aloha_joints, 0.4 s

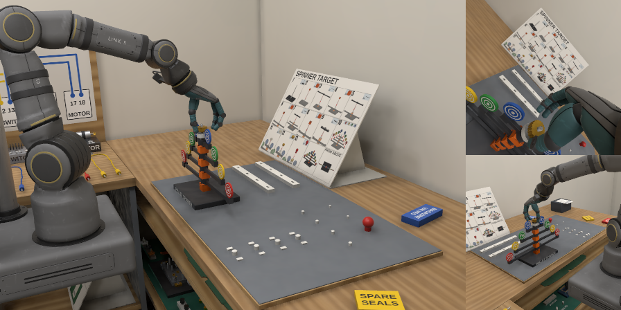R joints 32 -20 45 124 7 35 11, 423 110 191, 0 -1 -100, 100 0 0, 39, tips 7 10 105, 20 61 105, 5 61 105. Torso joints 492. Base. Camera -5 -1044 487, 38 88 -29, 91 -41 -4
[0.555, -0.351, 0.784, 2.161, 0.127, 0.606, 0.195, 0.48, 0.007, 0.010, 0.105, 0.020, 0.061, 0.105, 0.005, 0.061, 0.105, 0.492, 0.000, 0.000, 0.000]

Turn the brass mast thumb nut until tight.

[0.458, -0.461, 0.713, 2.242, 0.189, 0.629, 0.183, 0.39, 0.013, 0.018, 0.105, 0.020, 0.061, 0.105, 0.006, 0.061, 0.105, 0.492, 0.000, 0.000, 0.000]
